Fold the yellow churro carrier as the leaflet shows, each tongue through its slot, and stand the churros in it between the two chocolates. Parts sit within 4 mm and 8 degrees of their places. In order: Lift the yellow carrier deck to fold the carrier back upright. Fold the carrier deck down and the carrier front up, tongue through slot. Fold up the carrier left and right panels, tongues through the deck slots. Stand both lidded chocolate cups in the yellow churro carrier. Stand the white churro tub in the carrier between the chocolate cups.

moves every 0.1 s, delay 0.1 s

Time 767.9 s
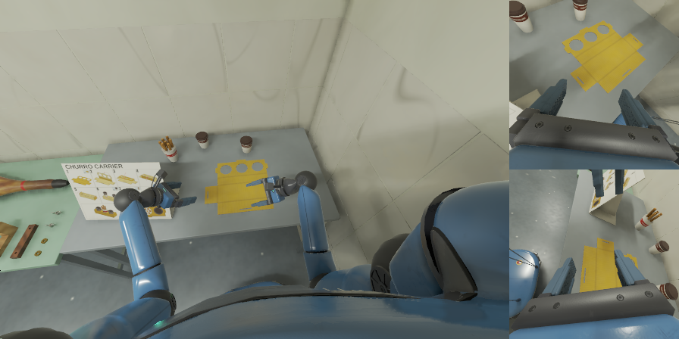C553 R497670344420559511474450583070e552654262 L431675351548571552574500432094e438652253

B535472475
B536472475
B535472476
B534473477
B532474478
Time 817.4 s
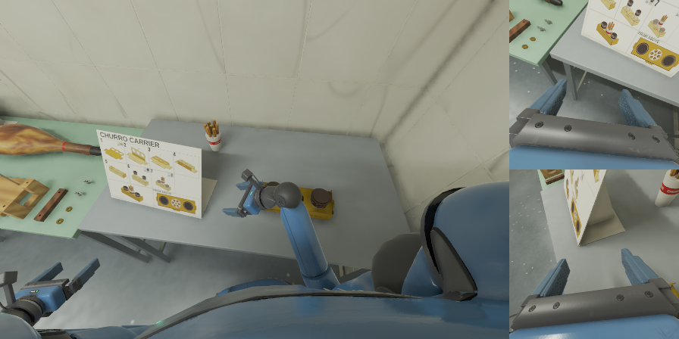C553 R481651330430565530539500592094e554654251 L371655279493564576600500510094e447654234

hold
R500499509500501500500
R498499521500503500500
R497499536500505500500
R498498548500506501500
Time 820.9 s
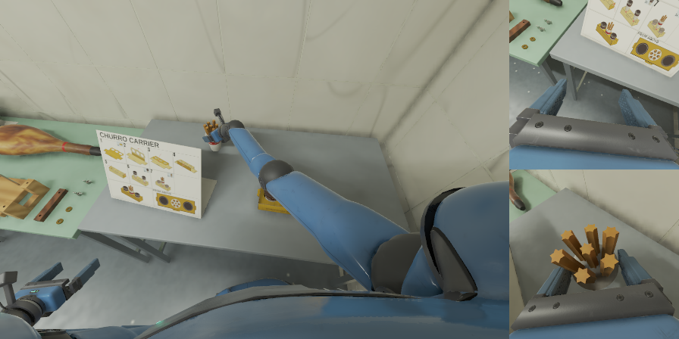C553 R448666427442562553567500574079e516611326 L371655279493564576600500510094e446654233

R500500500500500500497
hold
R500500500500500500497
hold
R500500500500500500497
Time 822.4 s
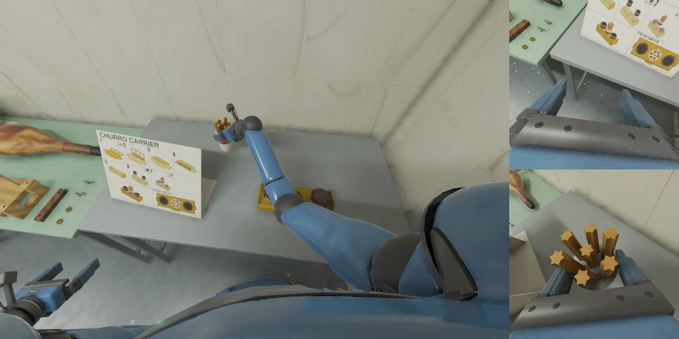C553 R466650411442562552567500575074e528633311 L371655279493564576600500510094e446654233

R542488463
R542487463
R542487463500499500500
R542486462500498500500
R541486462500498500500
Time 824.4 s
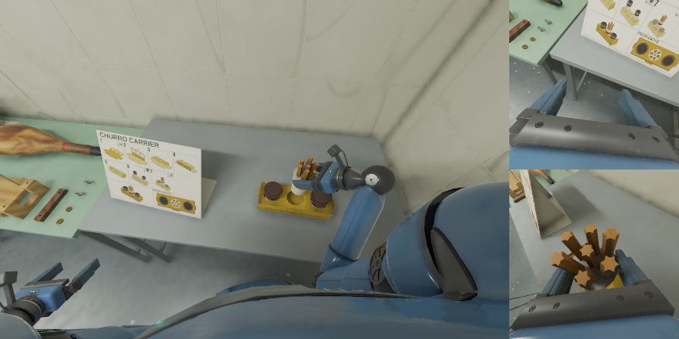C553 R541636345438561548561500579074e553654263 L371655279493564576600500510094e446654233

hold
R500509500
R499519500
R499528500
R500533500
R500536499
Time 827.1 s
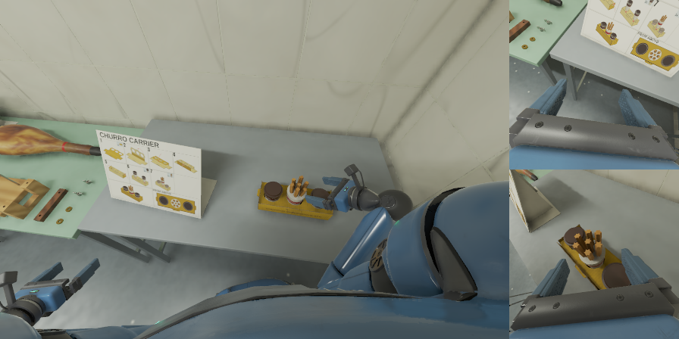C553 R559643338449563559575500566094e549654256 L371655279493564577600500510094e446654234

R528499553499510500500
R522500557499508500500
R519501553500508499500
R514501541500507499500
R508501528500505499500
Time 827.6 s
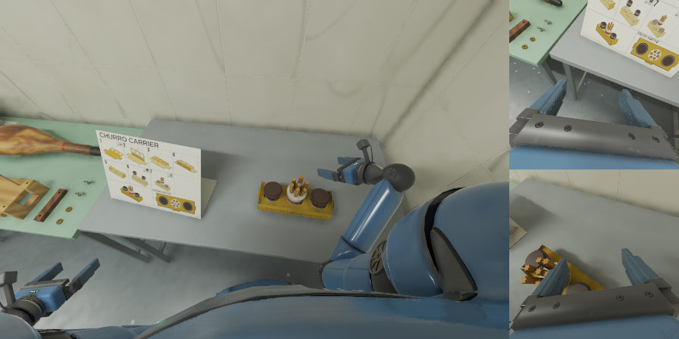C553 R571642362460564565585500552094e559652270 L371655279493564576600500510094e446654233

R504501514
hold
R500500500500501500500
R500500500
hold
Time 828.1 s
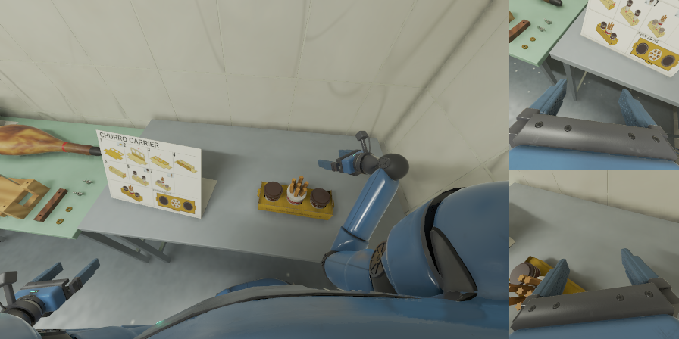C553 R574643370464565567588500548094e562651275 L371655279493564576600500510094e446654233

hold
hold
hold
hold
hold
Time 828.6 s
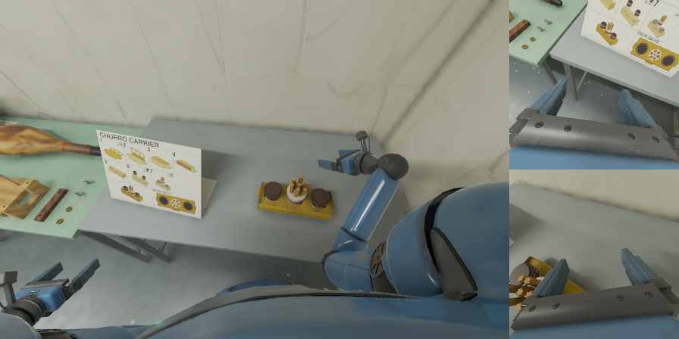C553 R574643370464565567588500548094e562651275 L371655279493564576600500510094e446654233

hold
hold
hold
hold
hold
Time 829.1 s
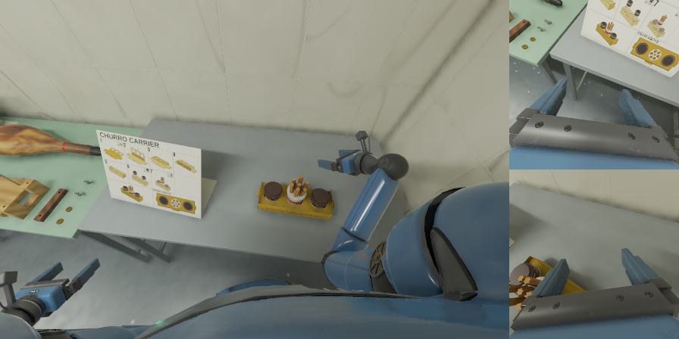C553 R574643370464565567588500548094e562651275 L371655279493564576600500510094e446654233

done
